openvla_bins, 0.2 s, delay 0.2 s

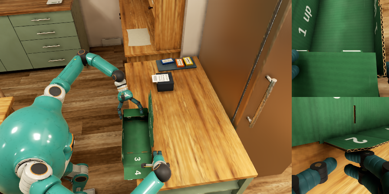R 57 320 1110, -4 6 100, -5 -100 6, 9, tips 0 -13 144, 12 14 146, -12 12 146. L -86 100 1283, 31 94 12, -95 29 15, 111, tips 0 65 145, 12 -63 147, -12 -65 146. Base. Camera 1898, -3 -71 -71

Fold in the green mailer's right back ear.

106 118 138 127 154 130 0 128 128 128 128 128 128 128 128 128 128 128 128 128 128 128 195 128 128 128 128 128 128 128 129 128 128 128 128
